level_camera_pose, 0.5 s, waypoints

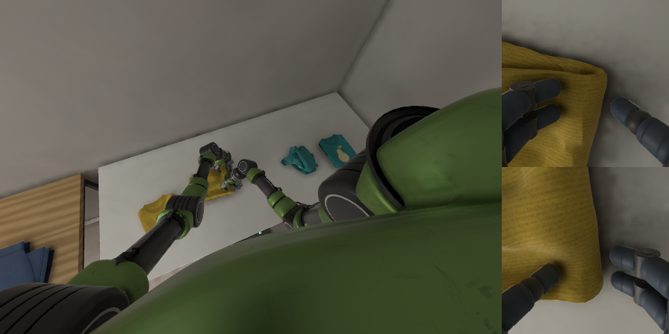R -114 933 307, -14 99 -6, 94 15 30, 40, tips 0 -29 145, 12 28 147, -12 28 147. L -168 934 435, -14 99 -6, 87 15 46, 40, tips 0 29 145, 12 -28 147, -12 -28 147. Base. Camera 964, 0 90 43, 100 0 0
R472733327486599494594515530040t500500500i500500500m500500500 L458733359486599494587515546040t500500500i500500500m500500500 B500500500

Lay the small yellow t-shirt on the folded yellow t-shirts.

R472735327486599494594515530040i500501500 L458735359
